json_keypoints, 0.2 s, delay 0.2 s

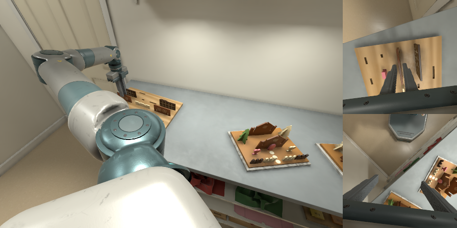R 601 -25 300, 0 0 -100, 0 100 0, 128. L 61 907 73, 0 -1 -100, 73 68 -1, 18. Base. Head 69 43. Camera 83 81 605, 26 68 -68, 93 -36 0
{"right": {"points": [600.9, -24.4, 420.2, 600.7, -98.5, 300.3, 600.8, 49.5, 300.2]}, "left": {"points": [61.1, 908.3, 192.9, 75.5, 920.2, 72.8, 47.3, 894.1, 73.0]}, "base": [0.0, 0.0, 0.000], "head": [1.205, 0.751]}

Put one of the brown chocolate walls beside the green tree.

{"right": {"points": [600.6, -24.5, 420.1, 600.4, -98.5, 300.1, 600.6, 49.5, 300.1]}, "left": {"points": [61.3, 908.2, 172.0, 75.6, 920.2, 51.9, 47.4, 894.1, 52.1]}, "base": [0.1, 0.0, 0.000]}
